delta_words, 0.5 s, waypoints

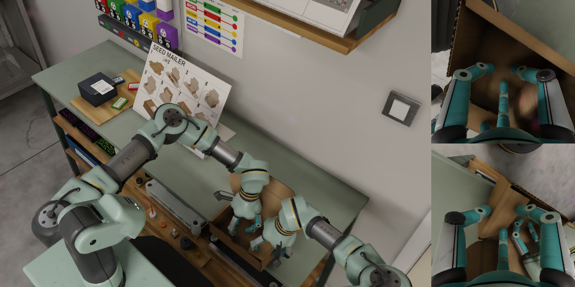R 157 1044 584, -20 97 17, -72 -26 64, 50, tips 0 -33 147, 28 17 145, -29 17 145. L 81 1085 667, -13 98 -14, -30 10 95, 33, tips 0 25 146, 22 -12 146, -22 -10 146. Base. Camera 1106, 0 72 69, 100 0 0

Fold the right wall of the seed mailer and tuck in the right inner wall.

R right 3 down 12 tipnear 6 cw 1 tipright 7 close 24t500513496i490493497m510495497 L left 2 down 8 tipnear 1 open 5t500503502i500500500m498493502 B500500500
